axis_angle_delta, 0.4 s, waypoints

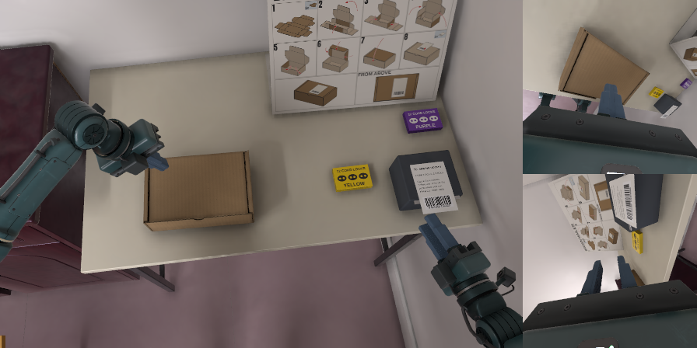R 436 -422 928, 93 29 -23, -24 1 -97, 28. L 589 92 950, 7 -37 -93, 34 -87 37, 0. Base. Camera 238 -97 1709, 38 -1 -92, -6 -100 -1

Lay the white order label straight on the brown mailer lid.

right position: -1.0 -7.4 -2.2; rotation: -0.30 -0.18 -0.94 13.6
left gripper: 0.0
base: 0.0 0.0 0.0
